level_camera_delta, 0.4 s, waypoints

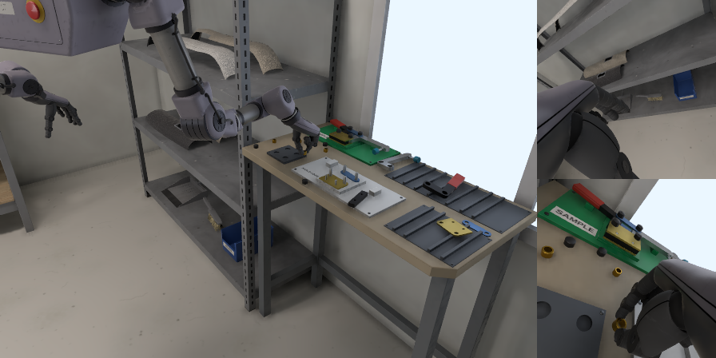R 123 600 1262, 1 100 0, 94 -1 35, 1, tips 13 35 124, 21 58 125, 5 44 69, -11 40 61, -27 38 55. L -672 512 1254, 0 100 0, -40 0 -92, 96, tips 15 12 123, 26 -105 124, 5 -106 125, -16 -106 122, -40 -102 103. Base. Camera 628, 0 49 87, 100 0 0

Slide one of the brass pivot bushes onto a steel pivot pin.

R540460451500499501499t504515495i499485494m500500496r500501496l500501497 L500500500501501500500 B500500500
